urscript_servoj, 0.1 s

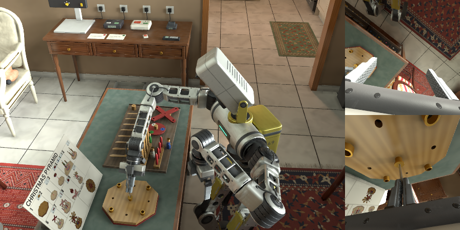R joints 92 35 -115 93 92 -26 -1, 536 -54 893, 34 54 -76, -85 53 0, 5. L joints 117 60 -79 121 -59 111 -112, 310 230 1150, 0 0 -100, 0 100 0, 110. Torso joints 415. Base. Camera 657 1003 2097, -24 -76 -60, -95 32 -2
servoj([1.6099, 0.6076, -2.0124, 1.6161, 1.5989, -0.4505, -0.0186]) # right
rq_move(244) # right
servoj([2.0442, 1.0464, -1.3864, 2.1133, -1.0319, 1.9326, -1.9506]) # left
rq_move(0) # left
set_torso([0.415])
set_base([0.000, 0.000, 0.0000])

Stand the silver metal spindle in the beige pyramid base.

servoj([1.6088, 0.6043, -2.0201, 1.6107, 1.6012, -0.4423, -0.0211]) # right
rq_move(255) # right
servoj([2.0408, 1.0479, -1.3882, 2.1161, -1.0353, 1.9294, -1.9513]) # left
set_torso([0.416])
